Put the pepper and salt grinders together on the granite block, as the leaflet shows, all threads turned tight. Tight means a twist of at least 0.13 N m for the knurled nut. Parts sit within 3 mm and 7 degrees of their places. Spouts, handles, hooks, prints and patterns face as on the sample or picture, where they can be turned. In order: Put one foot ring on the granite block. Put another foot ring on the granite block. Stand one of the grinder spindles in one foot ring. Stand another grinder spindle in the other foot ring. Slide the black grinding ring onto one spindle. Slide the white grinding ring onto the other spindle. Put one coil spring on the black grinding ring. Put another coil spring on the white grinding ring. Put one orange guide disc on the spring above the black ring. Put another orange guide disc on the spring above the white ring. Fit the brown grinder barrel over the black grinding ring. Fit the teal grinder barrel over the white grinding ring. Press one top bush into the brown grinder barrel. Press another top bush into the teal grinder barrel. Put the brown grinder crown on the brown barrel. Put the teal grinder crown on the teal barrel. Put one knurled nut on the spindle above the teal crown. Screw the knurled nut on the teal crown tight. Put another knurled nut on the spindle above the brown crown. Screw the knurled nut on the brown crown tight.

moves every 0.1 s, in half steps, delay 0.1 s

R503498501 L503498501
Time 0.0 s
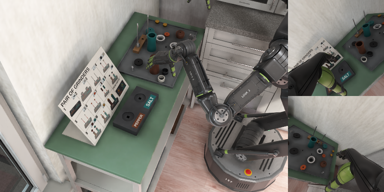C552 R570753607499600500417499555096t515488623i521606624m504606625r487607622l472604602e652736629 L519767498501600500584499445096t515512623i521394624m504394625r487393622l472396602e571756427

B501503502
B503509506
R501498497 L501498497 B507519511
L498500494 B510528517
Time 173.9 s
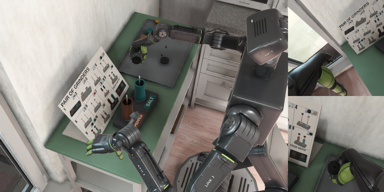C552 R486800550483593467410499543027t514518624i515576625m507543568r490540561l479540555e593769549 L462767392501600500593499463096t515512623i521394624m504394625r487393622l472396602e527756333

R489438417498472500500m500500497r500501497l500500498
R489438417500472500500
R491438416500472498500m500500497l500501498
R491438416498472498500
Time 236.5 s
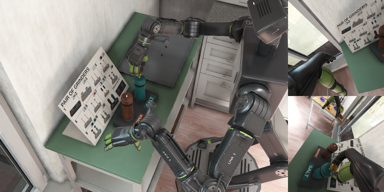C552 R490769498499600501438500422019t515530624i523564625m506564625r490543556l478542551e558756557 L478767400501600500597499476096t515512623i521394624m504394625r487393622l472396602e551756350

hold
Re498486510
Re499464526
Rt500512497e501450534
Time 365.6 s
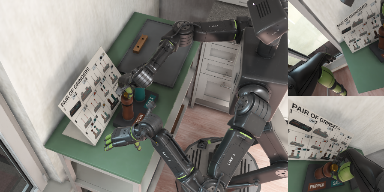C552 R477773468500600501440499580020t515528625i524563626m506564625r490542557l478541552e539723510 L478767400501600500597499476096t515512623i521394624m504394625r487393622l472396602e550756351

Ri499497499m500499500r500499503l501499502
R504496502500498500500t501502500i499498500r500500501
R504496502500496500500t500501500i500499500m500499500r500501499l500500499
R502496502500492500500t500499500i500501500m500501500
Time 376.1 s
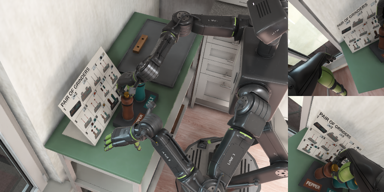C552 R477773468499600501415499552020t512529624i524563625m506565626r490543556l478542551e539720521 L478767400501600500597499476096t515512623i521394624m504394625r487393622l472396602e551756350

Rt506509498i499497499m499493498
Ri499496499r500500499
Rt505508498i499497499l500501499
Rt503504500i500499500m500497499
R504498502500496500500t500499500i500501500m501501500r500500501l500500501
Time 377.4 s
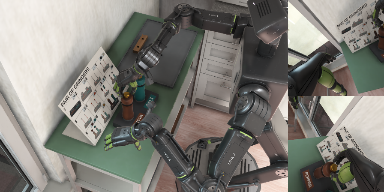C552 R477772469499600502403500477033t514523624i524571625m507571626r490540562l479538556e542722539 L478767400501600500597499476096t515512623i521394624m504394625r487393622l472396602e551756350

R502498502498420500500r500500502
R502498502500422500500r500500502l501500502
R502502502500424500500
R502502502498438500500r500501501
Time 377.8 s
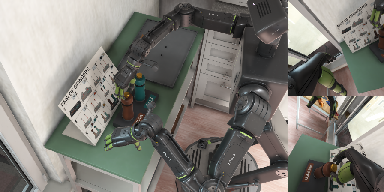C552 R476772469498600502434500425034t515523624i524571625m507571626r490539565l479538558e543725544 L478767400501600500597499476096t515512623i521394624m504394625r487393622l472396602e551756350

R502502502498456500500r500501501l500501501
R504500502500476500500
hold
hold
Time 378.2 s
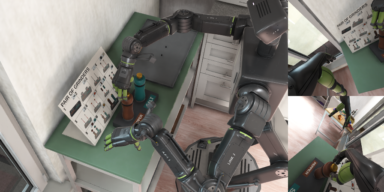C552 R476773469498600501463500407034t515523624i524571625m507571626r490540566l479539560e542730540 L478767400501600500597499476096t515512623i521394624m504394625r487393622l472396602e551756350

hold
R502498502500502500500t500504500i500495500m500494500
R502498502500504500500
R502498502500506500500t500504500i500495500m500494500
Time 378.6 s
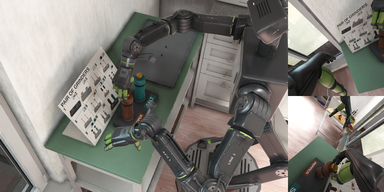C552 R476773469498600501462500407029t515525624i524568625m507568626r490540566l479539560e542730540 L478767400501600500597499476096t515512623i521394624m504394625r487393622l472396602e551756350

R502498502500510500500t500504500i500496500
R504498502500524502500e500486510
R504498502500540502500m499497499
R502496502500558502500t501507498i499496499m499495498r500500498l500500498
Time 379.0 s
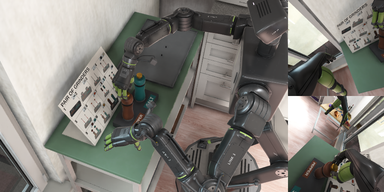C552 R476773469498600501450500413022t514528624i524564626m507565626r490540566l479539560e543729542 L478767400501600500597499476096t515512623i521394624m504394625r487393622l472396602e551756350

R502498502500572500500t503513497i498494498m499492497r500500497
R502496502500574500500t504512497m500493497r500500497l501500497
R504496500500570502500t505513497i499493498m500492497r500500497
R502496500498556502500t506512497i499494498r500500497l501501498
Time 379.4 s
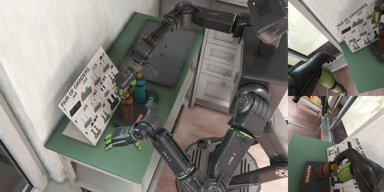C552 R476773469498600502414500449019t511529624i524563625m506564625r490540563l479539557e543722544 L478767400501600500597499476096t515512623i521394624m504394625r487393622l472396602e551756350

R502496502498540500500t508511497i499496499r500500497l500500498e495484482
R502496502500522500500t509510498m500493498r500500497l500500498
Rt509509498i499497499l500500498
Rt509508499r500501497l500501498
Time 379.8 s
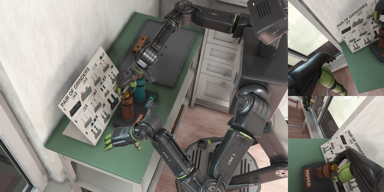C552 R476773469498600502404499471019t511529624i524562625m507564626r490540560l479540554e542719541 L478767400501600500597499476096t515512623i521394624m504394625r487393622l472396602e550756351

Rt508507499i499498500m499494498l500501498
Rt506505499i499499500m499496499
R504496502500498500500t501502500i500499500m500499500r500500501l500500501
R502496504500494500500t499499500i500501500m501501500
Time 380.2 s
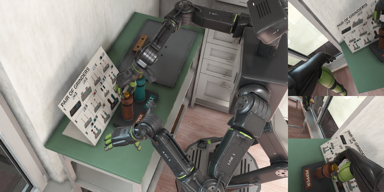C552 R476773469498600502404499471020t512528624i524562625m506564626r491541557l479541552e542719541 L478767400501600500597499476096t515512623i521394624m504394625r487393622l472396602e550756351

R502496504500482500500t499497500i500503500m501503500r500499501
R502496504500470500500t500496499i500505499m500505499l500499500
R502498504500468500500t502495500i500507500m499506499r500500502l500500502
R502500502498474500500t503497500r500500502l500500502
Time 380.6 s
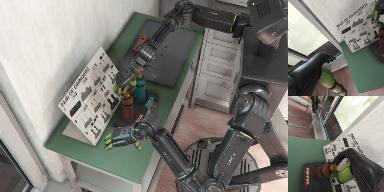C552 R476773469498600502410499456028t511525624i524566625m507568626r491540559l478540553e543720542 L478767400501600500597499476096t515512623i521394624m504394625r487393622l472396602e550756351

R502498500498486500500m500502500r499501504l500500502
Rt502500500r499500504l500500502
R504498500
R504498502500500500500m500499500r500500502l500500502
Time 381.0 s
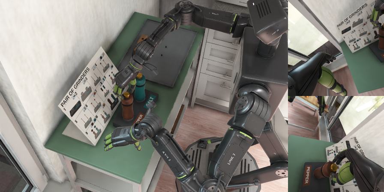C552 R476773469498600501415499448033t514523624i524571625m507571625r490541563l478540556e543721544 L478767400501600500597499476096t515512623i521394624m504394625r487393622l472396602e551756350

Rr500500502
R502498502
Rt500504500i500495500m500495500l501499502
Rr500500501
Rt500504500i499495500m500495500
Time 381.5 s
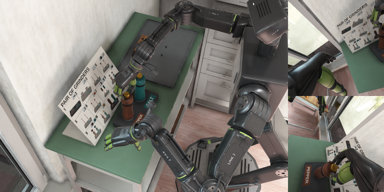C552 R476773469498600501415499448028t515525624i524568625m507568625r490540566l478539559e543721544 L478767400501600500597499476096t515512623i521394624m504394625r487393622l472396602e551756350

Rt500503500i499495500m500495500
Rt500503500i500495500m500495500
Rt500499500i500499500m500494500
Rt501506499i500497499m499498499r500500499
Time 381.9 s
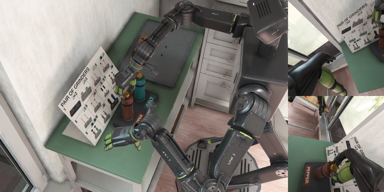C552 R476773469498600501415499448022t515526624i524563626m507563626r490540566l479539560e543721544 L478767400501600500597499476096t515512623i521394624m504394625r487393622l472396602e551756350

Rt502517495i499492497m499494496r500500497l500500498
Rt502522494i498490497m499493496l501500497
Rt502520494m500492496r500500497
R504498502500502500500i498490497m500491497r500500497l501501497
R504498502500518500500t502519494i499489496r500500497
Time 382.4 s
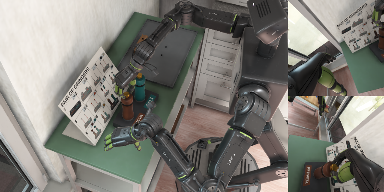C552 R476773469498600501415499448018t515529624i523563625m506562625r490540563l479539557e543721544 L478767400501600500597499476096t515512623i521394624m504394625r487393622l472396602e551756350

R504498502500536500500r500500497l500500498
R504498500500552500500t502520494m499490496r500500497l500500498
R504498498500564502500t504521494l500500498e489482460
R502498498500568502500t507523493i497490497m499489495r500501497l500501498
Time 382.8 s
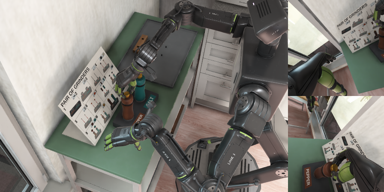C552 R477773469499600501405499470018t512529624i525561625m506562625r490540560l479540554e542720541 L478767400501600500597499476096t515512623i521394624m504394625r487393622l472396602e551756350

R502498498500564500500t510525491i497489497m499487494l500501498
R502496500500550500500t513527490i497489496m499485493
R504496502500536500500t516526490r500501499l500501499
R504496502500520500500t517526491m500485493
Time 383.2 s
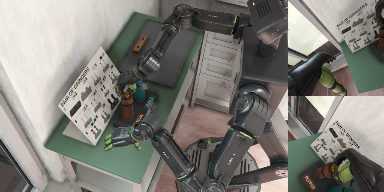C552 R476773468499600502401499514016t505530623i524560625m505563625r490541557l478541551e540718532 L478767400501600500597499476096t515512623i521394624m504394625r487393622l472396602e551756350

Rt518526491i498488496r500502499
Rt519526490
hold
Rt520526490i496487495
hold
Rt521526490
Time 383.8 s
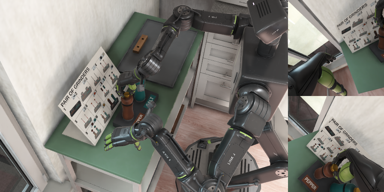C552 R477773468499600502402499522015t506531623i524560625m507562625r490543556l478542551e540718530 L478767400501600500597499476096t515512623i521394624m504394625r487393622l472396602e551756350

R504496500
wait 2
R504496502t512514497i498493498m499492497
R504494502t499500500i500499500m500499500
Rt500498500i500502500m500502500
Rt501496500i500504500m500504500
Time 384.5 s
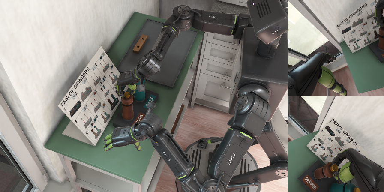C552 R477773468499600501402499522018t504529623i525561625m507564626r490543556l478542551e540718530 L478767400501600500597499476096t515512623i521394624m504394625r487393622l472396602e551756350

R502496504t505492500i500510499m500509499r500499502l500499501
Rt508493501i499510500m500508499r500497503l501497503
Rt507496501i499506500m500504500r500498506l501498505
Rr500499504l500499503
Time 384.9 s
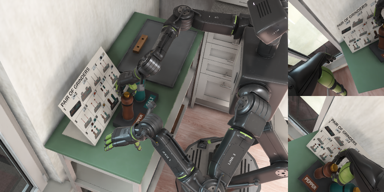C552 R477773468499600502403499523035t511522624i524571625m507572625r490541558l478539553e540718530 L478767400501600500597499476096t515512623i521394624m504394625r487393622l472396602e551756350

Rt502501500m500499500l500500502
Rr500500502l500500502
Rt501501500
Rr500500502
Rr500500502l501500502
hold
Rr500500502l500500502
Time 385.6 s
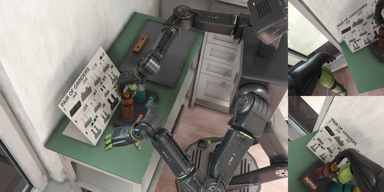C552 R477773468499600502403499523034t514523624i524572625m507572625r490540565l479539558e540718530 L478767400501600500597499476096t515512623i521394624m504394625r487393622l472396602e551756350

Rl500500501
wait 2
R504482502t501487500i500513500m500513500
R504464504e502474498
R504444508
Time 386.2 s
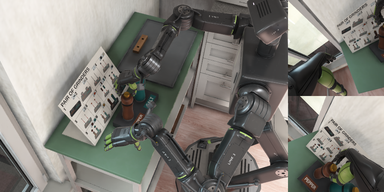C552 R477770468499600502403499523048t515516624i524579625m507579625r490540566l479539559e540717530 L478767400501600500597499476096t515512623i521394624m504394625r487393622l472396602e551756350

R507432518t500496500
R514442546
R519462573
R521480591
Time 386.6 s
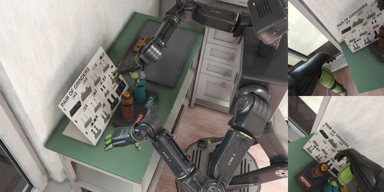C552 R478758475499600502403498523060t515509624i524584625m507585625r490540566l479539559e542710535 L478767399501600500597499476096t515512623i521394624m504394625r487393622l472396602e551756350

R522488597e533494583
R520492597e535494575
R520494595e539500573
R520494595e543504570
